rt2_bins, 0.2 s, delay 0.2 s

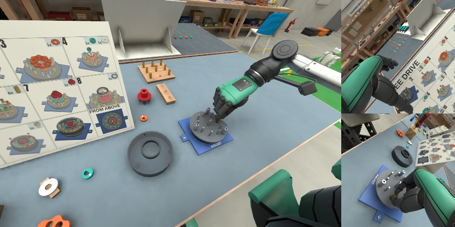R 347 -337 866, 1 7 -100, -1 100 7, 2, tips 15 35 124, 16 59 126, 7 45 64, -10 42 57, -22 42 52. L 530 256 1114, 17 -6 -98, -92 34 -18, 96, tips 15 12 123, 21 -106 124, 4 -106 125, -13 -107 122, -28 -104 102. Base. Head -26 35. Camera 196 -39 1166, 55 -36 -75, -42 -90 12

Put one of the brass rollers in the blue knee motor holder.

0 128 128 128 128 128 128 241 128 127 129 128 128 128 128 128 129 128 128 129 128 128 128 128 128 128 128 128 128 0 128 128 128 128 128 128 128 128 128 128 128 128 128 128 128 128 128 128 128 128
